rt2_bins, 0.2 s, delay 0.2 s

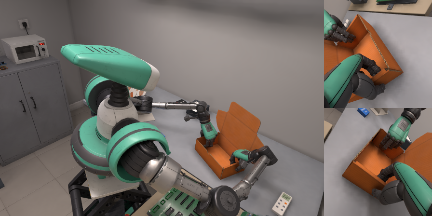R 558 -186 48, 6 6 -100, 0 100 6, 4, tips 16 37 124, 22 56 123, 6 56 123, -10 43 55, -22 42 51. L 530 32 35, 15 18 -97, -1 98 18, 14, tips 15 -30 124, 23 -60 124, 6 -58 123, -10 -43 62, -21 -40 55. Base. Camera -129 -663 843, 39 75 -54, 90 -44 5

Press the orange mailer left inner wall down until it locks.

0 128 128 128 128 128 128 255 128 128 128 128 128 128 128 128 128 128 128 128 128 128 128 128 129 132 112 132 128 223 128 130 129 128 126 128 128 127 128 128 128 128 128 128 128 128 128 128
